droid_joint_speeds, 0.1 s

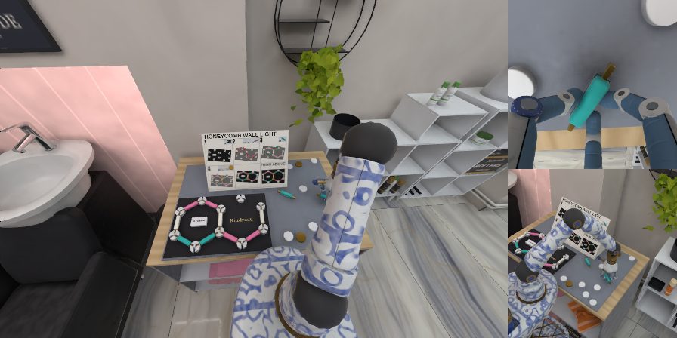R joints 25 39 -9 103 9 39 -5, 459 -248 45, 0 -1 -100, 83 -55 1, 20, tips 0 -20 147, 14 9 144, -14 10 145. Torso joints 504. Base. Head -4 47. Camera 19 145 748, 68 -5 -73, -7 -100 0

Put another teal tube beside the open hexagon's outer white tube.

[-0.34, -0.42, -0.05, 0.29, -0.06, 0.14, 0.32, 0.97, 0.000, 0.000, 0.000, 0.000, 0.000, 0.000, 0.000, 0.000, 0.000, -0.001, 0.000, 0.000, 0.00, 0.00, 0.00]
